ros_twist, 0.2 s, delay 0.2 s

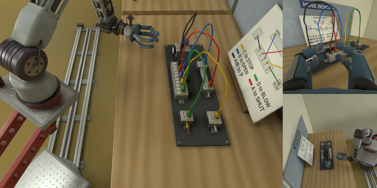R 763 -239 141, 11 -99 -2, -99 -11 -1, 31, tips 19 -24 147, 18 23 147, -18 23 147, -18 -24 147. Base. Camera 18 -694 828, 51 36 -78, 58 -82 0

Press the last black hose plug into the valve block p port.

twist: {linear: {x: 0.000, y: 0.000, z: 0.000}, angular: {x: 0.00, y: 0.00, z: 0.00}}
gripper: {position: 0.031}
thumb: {thumb_x: 0.000, thumb_y: 0.000, thumb_z: 0.000}
index: {index_x: 0.000, index_y: 0.000, index_z: 0.000}
middle: {middle_x: 0.000, middle_y: 0.000, middle_z: 0.000}
ring: {ring_x: 0.000, ring_y: 0.000, ring_z: 0.000}
cmd_vel: {linear: {x: 0.000, y: 0.000}, angular: {z: 0.00}}
